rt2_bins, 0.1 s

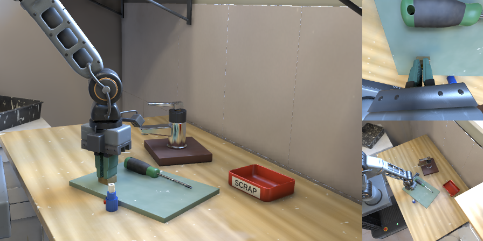R 385 -63 888, 1 0 -100, 65 -76 0, 7. Camera 154 -977 1244, 39 89 -25, 92 -40 2

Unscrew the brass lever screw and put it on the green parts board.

0 128 128 128 128 128 128 195
